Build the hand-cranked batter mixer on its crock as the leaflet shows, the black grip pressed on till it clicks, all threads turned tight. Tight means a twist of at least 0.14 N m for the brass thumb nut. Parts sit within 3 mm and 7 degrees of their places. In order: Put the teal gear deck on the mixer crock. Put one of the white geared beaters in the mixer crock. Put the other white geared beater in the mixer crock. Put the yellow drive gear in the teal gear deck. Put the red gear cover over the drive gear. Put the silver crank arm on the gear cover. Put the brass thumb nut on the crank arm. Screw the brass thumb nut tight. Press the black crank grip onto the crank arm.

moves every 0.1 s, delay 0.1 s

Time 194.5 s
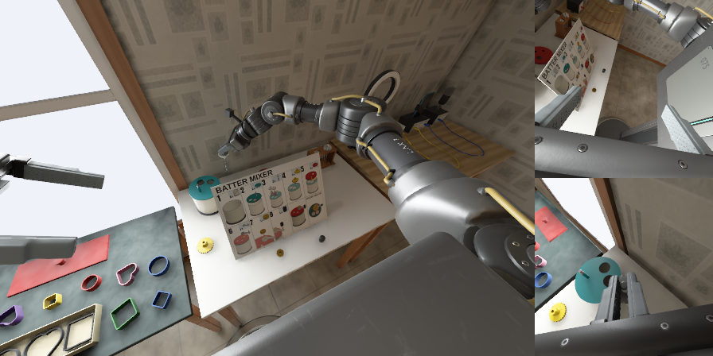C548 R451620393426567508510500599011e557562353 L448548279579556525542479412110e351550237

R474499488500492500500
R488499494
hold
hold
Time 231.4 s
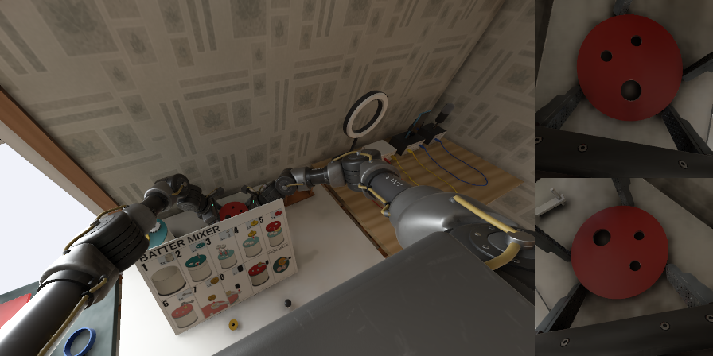C548 R474682359442581506510500600110e568595343 L453683355536592517542500409110e422594288

hold
R494496498 L506497501
R494493498 L506492501
R494487499 L505487501
R493483497 L504483500
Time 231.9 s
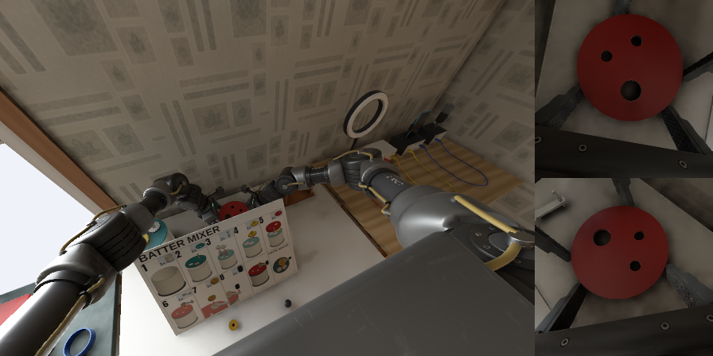C548 R474681358442581506510500599110e568594343 L453681355536592516542500409110e421594288

R486476495500497501500e494486507 L497476496501499498500
R477472493500495501500e485483509 L488472493501497498500
R468471490500494501500 L480471490500496498500
R464472488500493502500 L476472488500495498500
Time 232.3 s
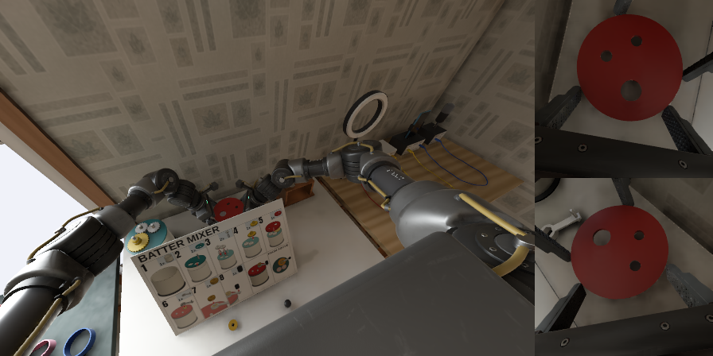C548 R469672357442582504507499600110e566589346 L448672352535592518545501411110e409593284

R463472487500493502500 L475472487501494498500
R464472486499492502500 L476472486501494498500e466501480
R465472485499492502500 L476472485500494498500e468497481
R465472483499492502500 L476472484500494498500e466489482
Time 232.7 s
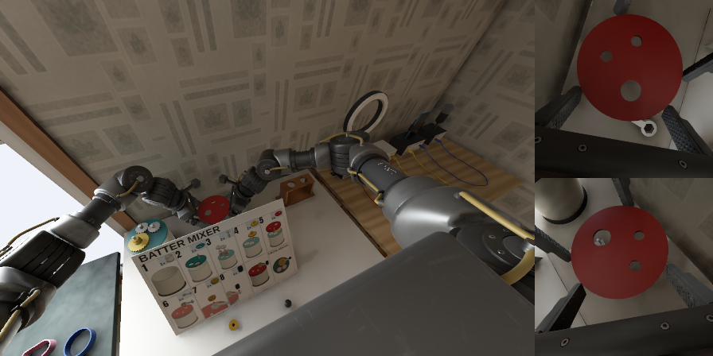C548 R456661353442582499498499600110e556583348 L436662346533592521553500415110e394593277

R465472482500492501500 L476472483501494499500e463481482
R466472481500492501500 L477472483501494499500e464477481
R466473480499491502500 L478473481501493498500e467479480
R467474479499491502500 L478473480501493498500e470482478
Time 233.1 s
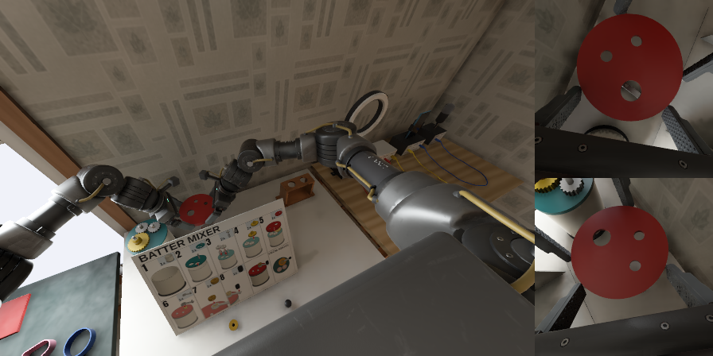C548 R445650347443582494488499599110e545577349 L425651339531592524561501420110e379586269

R466475478499491501500 L477474480501493498500e471480477
R466476477499492501500 L477476479501494499500e473480476
R465479475499491501500 L476479478501493499500
R464482475499491502500 L475481478501493499500e476485472
